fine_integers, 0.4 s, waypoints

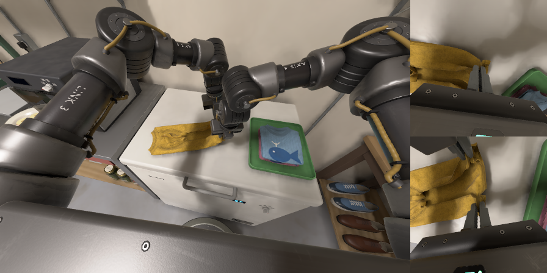R 499 -16 64, 33 9 -94, 26 -96 0, 7. L 609 15 64, 2 -11 -99, 26 -96 11, 4. Base. Camera 125 9 523, 61 8 -79, 13 -99 0
49859,-1649,6407,-30249,-4052,-5314,677,60855,1523,6386,30028,3999,96,365,0,0,0

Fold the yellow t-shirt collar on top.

49691,-1084,7296,-30331,-4087,-5327,639,60676,2067,7331,29816,3965,220,0,-5,0,1
